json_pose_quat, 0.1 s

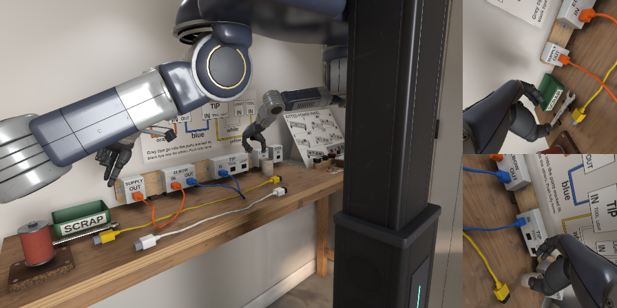R 474 -236 1036, 18 -44 -88, 94 34 2, 44, tips 15 18 124, 23 76 125, 6 76 125, -10 40 66, -21 39 60. L 449 327 1052, 8 46 -89, -98 18 0, 44, tips 15 -17 124, 24 -76 125, 6 -76 125, -10 -40 66, -21 -39 59. Base. Camera -293 467 1250, 78 -58 -21, -61 -79 -6
{"right": {"position": [0.474, -0.236, 1.036], "rotation": [0.207, 0.558, 0.793, -0.134], "gripper": 0.044, "thumb": [0.015, 0.018, 0.124], "index": [0.023, 0.076, 0.125], "middle": [0.006, 0.076, 0.125], "ring": [-0.010, 0.040, 0.066], "little": [-0.021, 0.039, 0.060]}, "left": {"position": [0.449, 0.327, 1.052], "rotation": [0.184, -0.623, 0.745, 0.154], "gripper": 0.044, "thumb": [0.015, -0.017, 0.124], "index": [0.024, -0.076, 0.125], "middle": [0.006, -0.076, 0.125], "ring": [-0.010, -0.040, 0.066], "little": [-0.021, -0.039, 0.059]}, "base": [0.000, 0.000, 0.000]}

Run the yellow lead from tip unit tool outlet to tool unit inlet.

{"right": {"position": [0.465, -0.267, 1.039], "rotation": [0.194, 0.616, 0.748, -0.153], "thumb": [0.015, 0.017, 0.124], "index": [0.023, 0.077, 0.125], "ring": [-0.010, 0.041, 0.065], "little": [-0.021, 0.039, 0.059]}, "left": {"position": [0.450, 0.339, 1.047], "rotation": [0.179, -0.650, 0.721, 0.161], "gripper": 0.045, "index": [0.024, -0.077, 0.125]}}
